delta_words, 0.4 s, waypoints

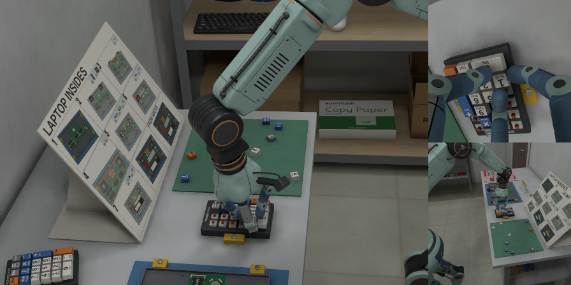R -6 916 1007, 19 97 12, -81 23 -53, 19, tips 0 -17 147, 16 9 147, -15 9 146. Base. Camera 960, -5 59 81, 100 8 0

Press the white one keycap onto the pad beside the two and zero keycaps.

R up 7 away 1 open 1t500502500i498499500m499499500 B500500500
